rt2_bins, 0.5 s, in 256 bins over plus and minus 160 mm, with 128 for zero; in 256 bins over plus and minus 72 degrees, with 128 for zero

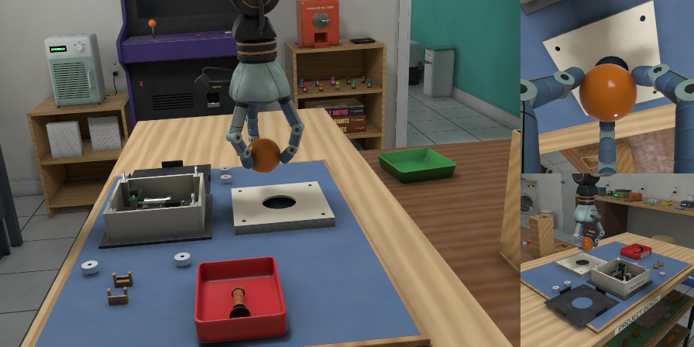R 629 35 111, 0 0 -100, 74 67 0, 52, tips 0 -34 146, 30 17 146, -29 17 146. Base. Camera 583 -799 388, 4 94 -35, 100 -7 -6

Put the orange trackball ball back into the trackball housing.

0 47 128 133 128 128 128 187 128 128 128 128 128 128 128 128 128 128 128 128
